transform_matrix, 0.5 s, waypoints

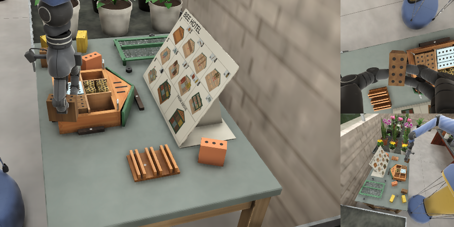R 443 -562 153, 0 2 -100, 42 91 2, 30, tips 0 -28 158, 15 25 160, -15 25 160. Base. Camera 281 -1409 754, 40 69 -60, 89 -45 7
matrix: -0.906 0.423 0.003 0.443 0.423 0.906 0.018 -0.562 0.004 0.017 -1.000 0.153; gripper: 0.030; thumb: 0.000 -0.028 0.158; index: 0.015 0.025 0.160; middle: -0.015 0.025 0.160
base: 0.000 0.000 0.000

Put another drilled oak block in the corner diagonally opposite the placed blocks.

matrix: -0.972 0.234 -0.010 0.543 0.234 0.972 0.009 -0.397 0.011 0.006 -1.000 0.167; gripper: 0.016; thumb: 0.000 -0.014 0.151; index: 0.015 0.013 0.154; middle: -0.015 0.013 0.155
